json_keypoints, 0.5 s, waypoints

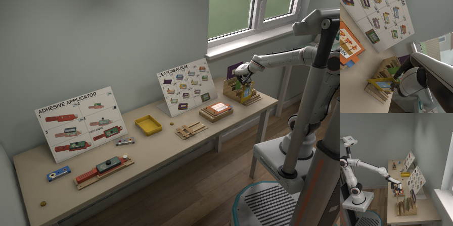R 550 23 160, 21 -45 -87, 96 28 9, 4, tips 21 48 177, 22 85 178, 9 63 104, -14 57 92, -30 56 82. Base. Camera -716 944 924, 80 -25 -54, -32 -95 -4
{"arm": {"points": [524.4, 77.5, 263.9, 538.1, 19.7, 159.0, 561.4, 26.6, 161.1], "thumb": [21.2, 48.1, 176.6], "index": [22.2, 85.2, 178.2], "middle": [9.2, 62.5, 104.0], "ring": [-13.8, 57.1, 92.2], "little": [-30.5, 55.9, 81.7]}, "base": [0.0, 0.0, 0.000]}

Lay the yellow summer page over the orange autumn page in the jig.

{"arm": {"points": [555.8, -24.7, 284.7, 550.3, -18.3, 164.3, 573.8, -12.6, 166.0], "thumb": [21.2, 48.3, 176.6], "index": [22.1, 85.1, 178.2], "middle": [9.2, 61.5, 105.6], "ring": [-13.9, 57.2, 93.6], "little": [-30.4, 55.9, 84.2]}, "base": [0.1, -0.1, 0.000]}
